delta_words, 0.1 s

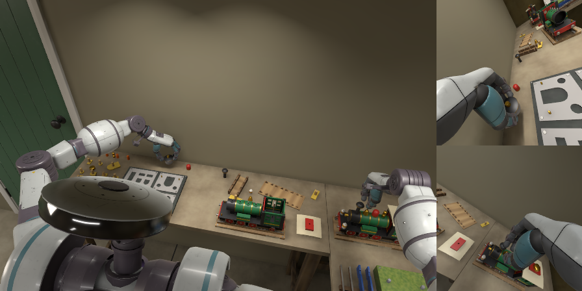R 558 859 712, 0 100 0, 20 0 98, 13, tips 22 41 153, 34 75 155, 9 74 154. L -250 1038 1143, 9 100 3, -98 9 -17, 42, tips 22 -26 153, 33 -89 154, 8 -89 154. Base. Camera 1115, 0 64 77, 100 -1 0

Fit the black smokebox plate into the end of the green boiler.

R left 1 up 1 near 1 tipaway 0t499500500i500500500 L right 25 up 34 near 40 ccw 4 tipright 9 close 15t501480496i499510498m500510497 B500500500
